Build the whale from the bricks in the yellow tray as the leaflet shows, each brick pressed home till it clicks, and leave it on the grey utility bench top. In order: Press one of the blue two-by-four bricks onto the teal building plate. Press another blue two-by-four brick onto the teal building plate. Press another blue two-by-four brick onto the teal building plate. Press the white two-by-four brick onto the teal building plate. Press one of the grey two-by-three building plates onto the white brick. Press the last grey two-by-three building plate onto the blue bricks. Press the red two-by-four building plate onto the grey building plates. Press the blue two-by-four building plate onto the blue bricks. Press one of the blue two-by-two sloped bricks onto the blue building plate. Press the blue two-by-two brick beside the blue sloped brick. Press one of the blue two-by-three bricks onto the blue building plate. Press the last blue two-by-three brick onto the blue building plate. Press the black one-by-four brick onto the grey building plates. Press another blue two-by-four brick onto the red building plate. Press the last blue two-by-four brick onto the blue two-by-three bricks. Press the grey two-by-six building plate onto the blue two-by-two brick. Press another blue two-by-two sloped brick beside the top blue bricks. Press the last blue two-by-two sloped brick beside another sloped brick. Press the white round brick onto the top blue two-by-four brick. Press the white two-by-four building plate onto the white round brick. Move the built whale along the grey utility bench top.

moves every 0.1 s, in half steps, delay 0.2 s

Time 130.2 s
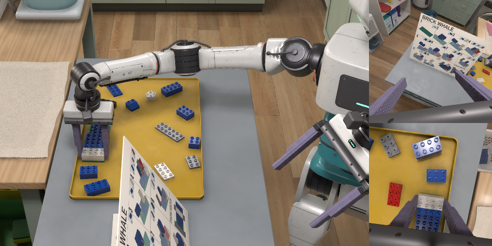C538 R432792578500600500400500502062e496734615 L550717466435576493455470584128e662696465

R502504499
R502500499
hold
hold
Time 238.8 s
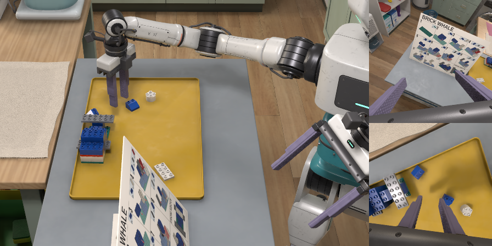C538 R448781630499600499558501582044e517741648 L550717466436576493455470584128e662696465

R511512512502510499500
R502504503
hold
hold
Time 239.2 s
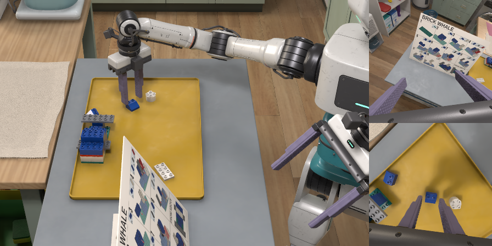C538 R455787639499600500575501567044e524745653 L550718466436576493454470584128e662696465

R500506500
R500512500
R500514500
R500516500
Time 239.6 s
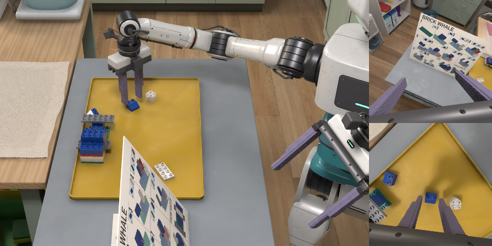C538 R455787639500600500575500567044e524745653 L550717466436576493454470584128e662696465

R500516500
R500516500
R500512500
R500508500500500500460
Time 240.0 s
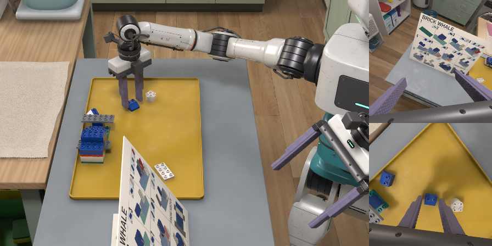C538 R455791639500600500575500567044e525746653 L550717466436576493454470584128e662696465

R500506500500500500460
R500504500500500500460
R500500500500500500460
R500500500500500500490
